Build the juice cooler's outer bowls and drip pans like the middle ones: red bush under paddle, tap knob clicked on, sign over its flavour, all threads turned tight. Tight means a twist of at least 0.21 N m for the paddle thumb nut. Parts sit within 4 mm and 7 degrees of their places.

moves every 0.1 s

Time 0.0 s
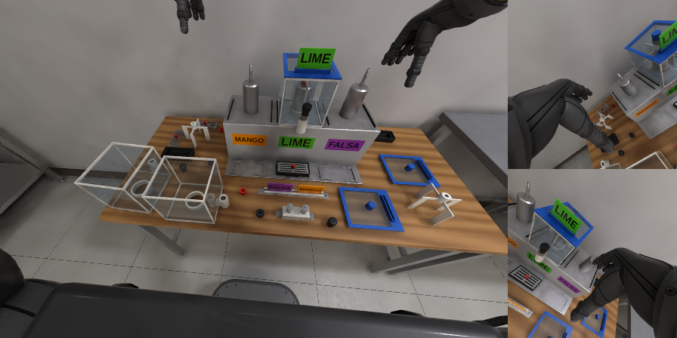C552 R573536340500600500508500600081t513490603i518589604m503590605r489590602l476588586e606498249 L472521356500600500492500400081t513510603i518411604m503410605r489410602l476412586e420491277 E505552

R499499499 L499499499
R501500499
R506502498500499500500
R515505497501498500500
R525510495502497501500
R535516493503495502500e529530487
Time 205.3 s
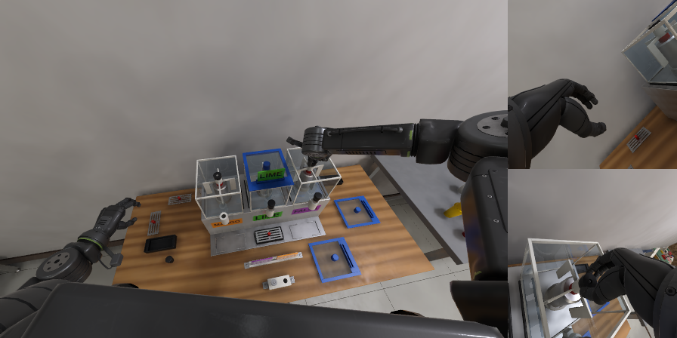C552 R557624355500600500568500574022t515523604i520558605m504557605r492536547l482535543e595547295 L404633308504583556492556418034t513484605i520438605m505437605r492466555l482467550e393582196 E505552

hold
Rt502521493i498486496m500489496
Rt502524491i498484495m500487495
Rt502527489i498482494m500486494
Rt502524491i498484495m500487495
R500497498500501500500t501511497i499493498m501494498
Rt500499500i499500500m500501500e496493502
R500497498500485500500t500499500i500501500m500501500
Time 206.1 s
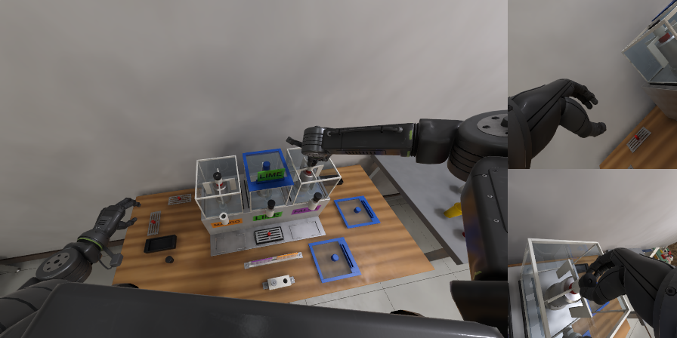C552 R557624355500600500568500573024t515522604i520559605m504558605r492536547l482536543e595547295 L404633308504583556492556418034t513484605i520438605m505437605r492466555l482467550e393582195 E505552

R500498498500462500500t500498500i500501500m500501500
R500499498500442501500t500498500i500502500m500501500
R501499498500434501500t500496500i500503500m500503500
R501499498500434501500t500497500i500503500m500503499e531502473
R501500498500438501500i500501500e522504480
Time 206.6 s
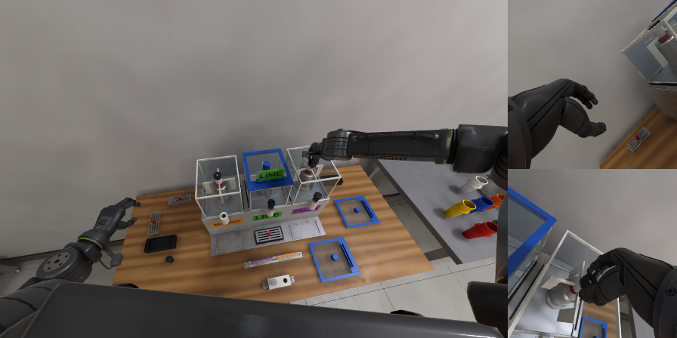C552 R557624355501600499499501600032t515518604i520563606m504562606r492536547l482536543e606545287 L404633309504583556492556418034t513484605i520438605m505437605r492466555l482467550e393583196 E505552

R501500499501444501500i500499500
R501499500502451501500m500499500e506502494
R501498501502456501500e506518495
R501498501501458501500t498501500i500497499m501499500r500498508l501497507e507538493
R501499500500452501500t498504500i500494499m501494500r500498509
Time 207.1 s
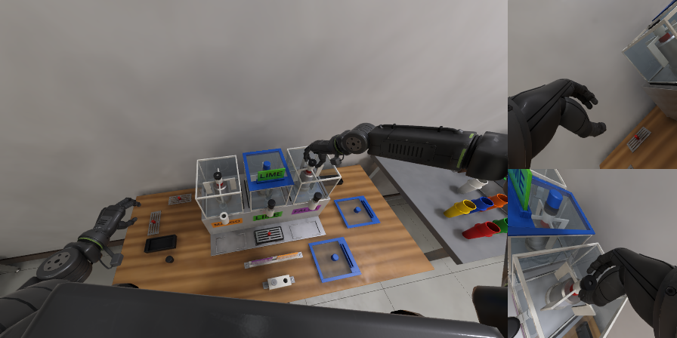C552 R557624355501600500432501573031t514518604i520561605m504562605r492535549l482534544e611550283 L404633309504583556492556418034t513484605i520438605m505437605r492466555l482467550e394582196 E505552

R502500499500444501500i500495500m501490500
R500499499500436501500t499503500i500496500m501496500
R499499498500433502500t500501500i500499500m500500499e460520532
R498499497500463502500t501513497i499493498m500495497r500500498l500501499
R499499497501508501500t502525492i498488497m500489496l500500498
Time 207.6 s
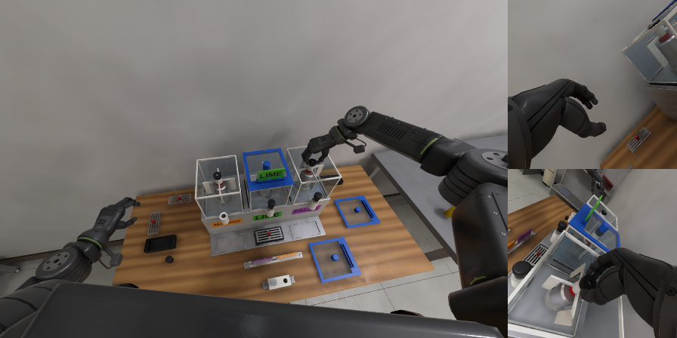C552 R557624355499600499400499497025t514520604i520557605m505558605r492534555l482533550e601562290 L404633308504583556492556418034t513484605i520438605m505437605r492466555l482467550e393582196 E505552

R501499498501546499500t502530488i498488496m500487495r500500497
R501499497501562499500t502530488l501500498e533476472
R500499498501561500500t503530488i499487496m499486495r500500498l501501498
R499499498501555501500t503528488i498485495m499484494r500500498
R499499498500549501500r500500498l500500498e507479495
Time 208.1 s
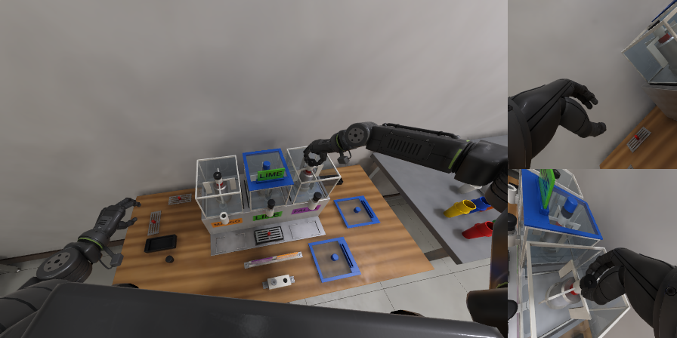C552 R557624356501600500426501568021t512523604i520556605m504558605r492534552l483534546e611553283 L404633309504583556492556418034t513484605i520438605m505437605r492466555l482467550e393583196 E505552

R499499497500548501500
R499499498500552501500t504528488r500500498l500500498
R500499498501557500500
R500499498501562500500
R500499498501566499500r500501498l500501499
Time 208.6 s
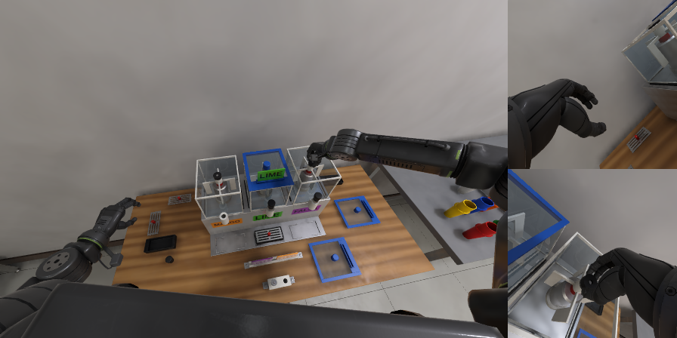C552 R557624355500600499497501600021t512524604i520557605m504558605r492534549l482533544e610554283 L404633308504583556492556418034t513484605i520438605m505437605r492466555l482467550e393582196 E505552

R500499498501569499500e466503531
R500499498500563499500t502519494i499490498m501489497r500500499e457489536
R501499497500543499500t500504499i500497499m500497499r500499501l500499500e465482528
R501499497500515499500t500499500i500501500m500501500e483483513
R501499497500480499500t500499500i499501500m499501500l500499501
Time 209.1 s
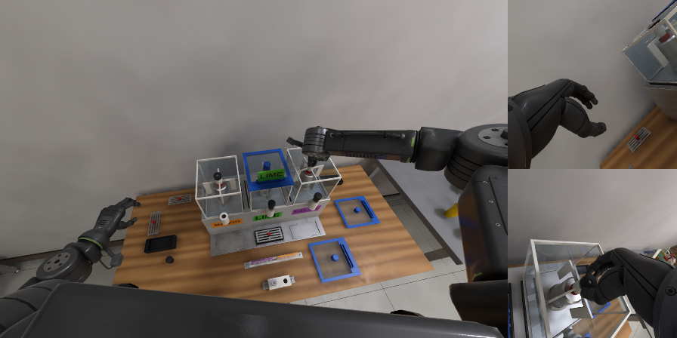C552 R557624355500600501567499575024t513522604i520558605m504559605r492533549l482533544e598551293 L404633308504583556492556418034t513484605i520438605m505437605r492466555l482467550e394583195 E505552

R502499497499453500500t500498500i499502500m500501500
R502499497500437500500t500498500i500502500m500502500e534492472
R501499498500433500500t500496500i500503500m500503500
R500500498500436500500t500497500
R500500498500441501500m500500499e509483490
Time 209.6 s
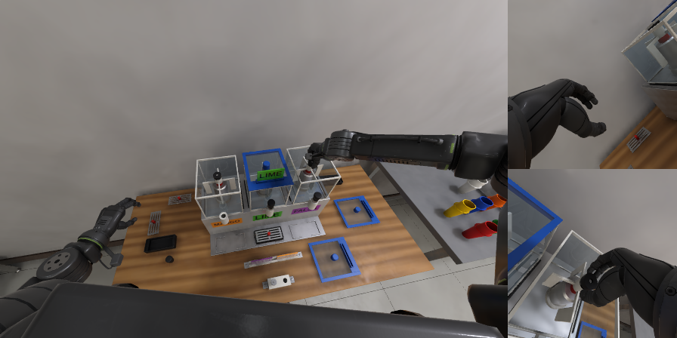C552 R557624355501600499490501600032t513518604i520563605m504563606r492533549l482533544e608547285 L404633309504583556492556418034t513484605i520438605m505437605r492466555l482467550e393583196 E505552

R501499499500448501500t500498500i500499500m501499500r500500503l501500501
R501497501501455501500l500500502e501498499
R501497502502460501500m501498500l500500502e506524496
R501498501501460501500t500502500i500497500m501497500r500501504l500500505
R502499499500452500500t500507500i500495500m501495500
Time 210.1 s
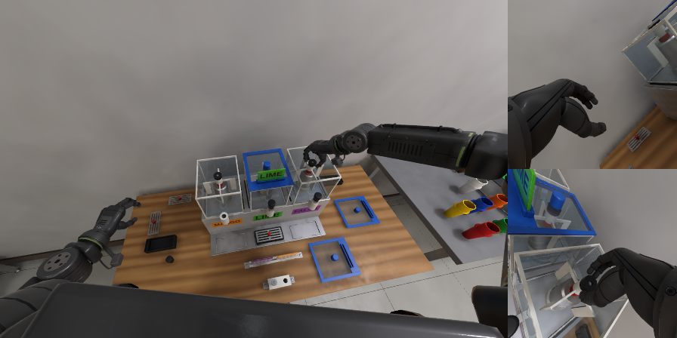C552 R557624355501600500429501571032t513517604i520561605m505561605r492534553l482533547e611550283 L404633309504583556492556418034t513484605i520438605m505437605r492466555l482467550e394583196 E505552

R501499499500443501500t500504500i500495500m500495500r500500503
R500499498500435502500t500503500i500495500m500499500
R499499498501437502500t500503500i500497500m500497499
R499499498501472501500t501515496i499492498m500492497r500500498l500500498
R499500498501516500500t502526491i499487496m500487495l501500498e511497491
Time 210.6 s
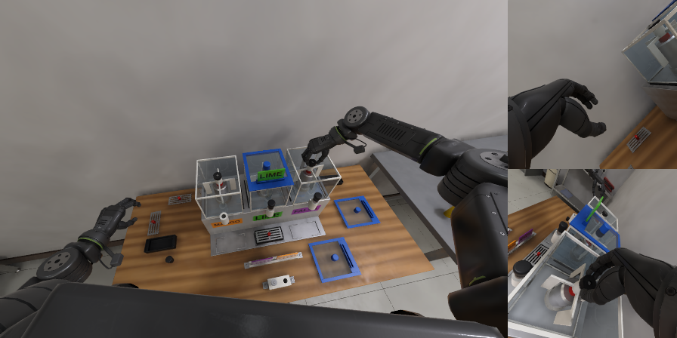C552 R557624355499600500400499497024t514520605i520557606m505557605r492534555l482533550e601562290 L404633308504583556492556418034t513484605i520438605m505437605r492466555l482467550e394582196 E505552

R501500498500550499500t502531487i498487495m500487495r500500497
R501499497500563499500t502531487i498486495m499486495l501500498e529472477
R500499498501560500500r500500498
R499499498501553501500t504529488i498485495m499484493r500500498l500500498
R499499498501547501500r500500498l500500498e506481495
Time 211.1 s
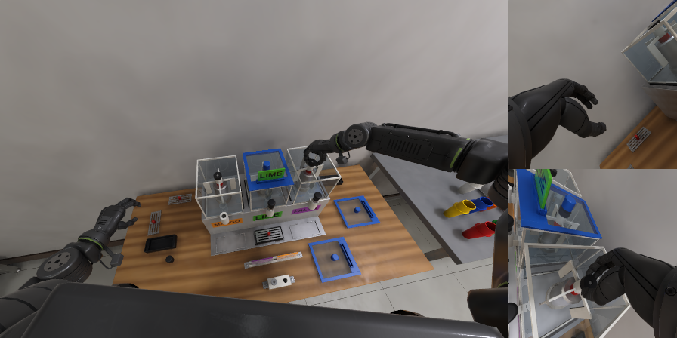C552 R557624356501600499428501570022t512523604i520556605m505558605r492534551l483533547e611552283 L404633309504583556492556418034t513484605i520438605m505437605r492466555l482467550e394583197 E505552

R500500498500547501500
R500499498500550501500m500484494r500500498l500500498
R501499498501555500500
R501499498502561500500e486514514
R501499498501566499500r499501499l500501499
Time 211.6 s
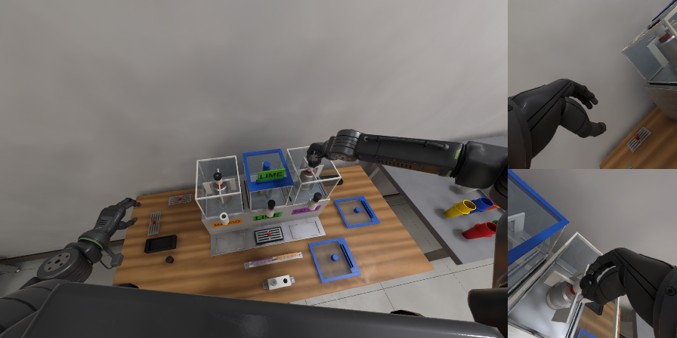C552 R557625355500600499497501600022t512523604i520557605m506558605r492533549l482533544e610553283 L404633308504583556492556418034t513484605i520438605m505437605r492466555l482467550e394583196 E505552

R500499498501569499500e463501533
R500499497500563499500t503519494i499489497m499489496r500500499e458489535
R501499497500543499500t500505499i500497499m500497499r501499500l500499500e466484527
R501499497500515499500t500499500i500501500m500501500r501499501e483483512
R501499497500479499500t500499500i499501500m500501500r500500501
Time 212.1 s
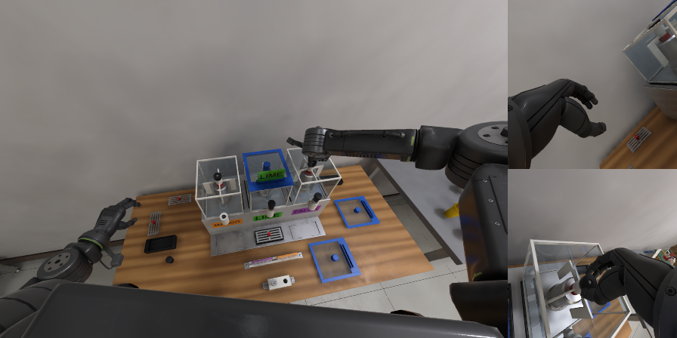C552 R557625355500600501567500574025t512522604i521558605m506560606r492533548l482533544e597551294 L404634308504583556492556418034t513484605i520438605m505437605r492466555l482467550e394583195 E505552

R501499497500452500500t500498500i499501500m500501500
R502500497500437500500t500498500i500502500m500502500
R502499497500433500500t500496500i500503500m500504500e529490474
R501500498500437500500e521491480
R500499498500441501500m500501500
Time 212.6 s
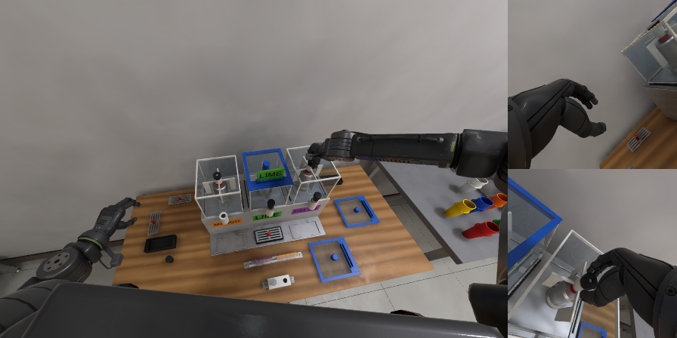C552 R557624355501600499490501600033t512518604i520563606m505564606r492533549l482533544e608546285 L403633309504583556492556418034t513484605i520438605m505437605r492466555l482467550e393582196 E505552

R500498500500448501500m500499500
R501498501501455501500t500499500i500499500r500500502l500500501e501500499
R501497503502461501500m500498500e507522494
R501498501501462501500t500502500i500497499m500497499r500500506l500500506
R502499499501454500500t500504500i500494499m500494499
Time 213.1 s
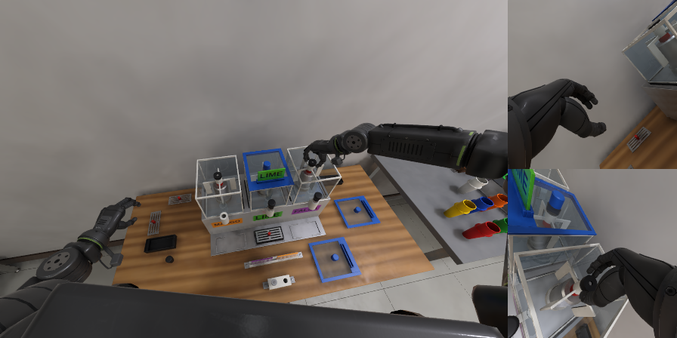C552 R557624355501600499430501571032t512517604i520562605m505562606r492533552l482533546e610549283 L404633309504583556492556418034t513484605i520438605m505437605r492466555l482467550e393582196 E505552

R501499498500444501500i500495500
R500500499500436501500t500503500m500495500
R498500498500435502500t500503500i500501500m500501500
R499499498501467501500t500499500i500499500m500499500
R499499497501512501500t501509498i499494499m500495498r500500499l501500499e509497493
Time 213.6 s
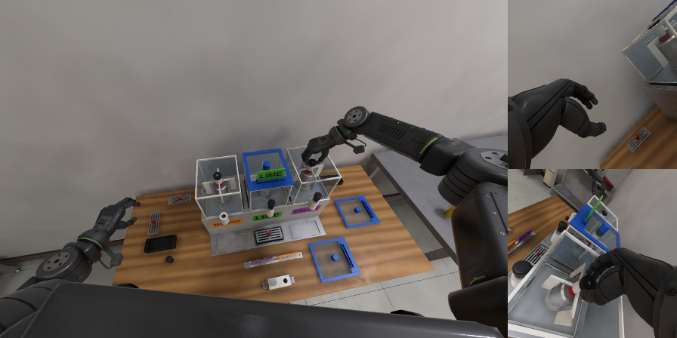C552 R557624355499600500400499497027t513519605i520559605m505559605r492533555l482533550e601562290 L404633308504583556492556418034t513484605i520438605m505437605r492466555l482467550e393582196 E505552

R501499498500548499500t501522493i499488497m500489496r500500498l501500498
R501499497500563499500t503531488i498485495m499486494r500500497
R501499498501561500500l500500498e520467484
R499499498501554501500i498485495m499484494r500500498l500500498
R499499497501547501500r500500498e505477496
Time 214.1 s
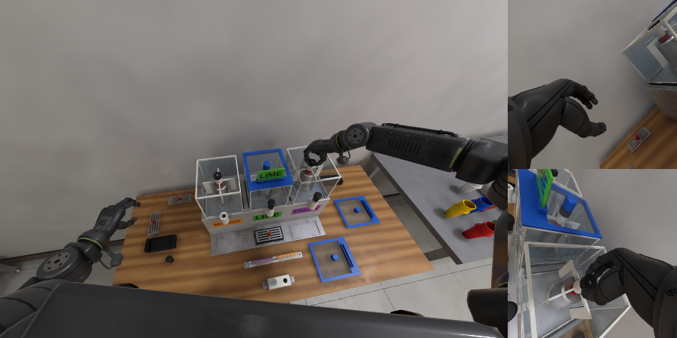C552 R557624356501600499428501569021t512523604i520556605m504557605r492533552l482533547e611552283 L404633309504583556492556418034t513484605i520438605m505437605r492466555l482467550e393583196 E505552

R499499497500546501500r500500498l500500498
R500499497501549500500
R500498498501554500500t506527489i497485495r499500498l500501498
R500498498502560500500
R500499498501565500500e476513523
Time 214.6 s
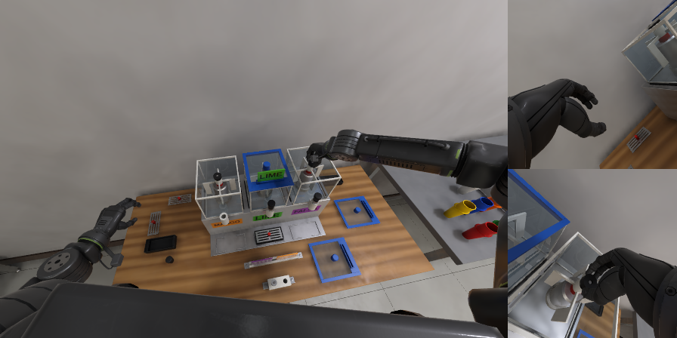C552 R557625355500600499495501600021t512523604i521556605m504558605r492533549l482534544e610553283 L404633308504583556492556418034t513484605i520438605m505437605r492466555l482467550e394583196 E505552

R500499498501568499500t506527489i497484494r500501499l500501499e466503531
R500499498500564499500e457490536
R500498497500544498500
R500498497500522498500
Rt502527489i497483494r500501499l500500499
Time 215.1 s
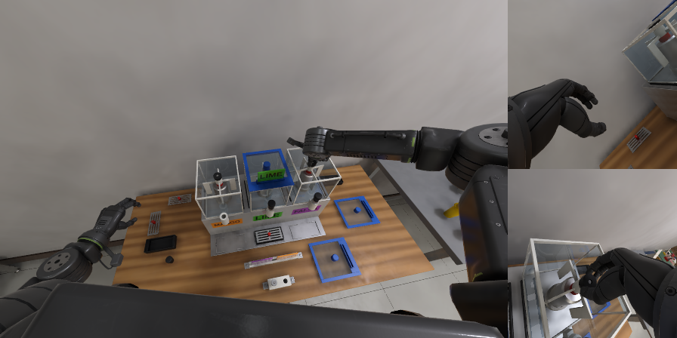C552 R557625355500600500567500574021t515523604i520557605m504557605r492534548l482535544e598552293 L404633308504583556492556418034t513484605i520438605m505437605r492466555l482467550e394583195 E505552

hold
hold
R500499498500500500500
hold
Rr500501499
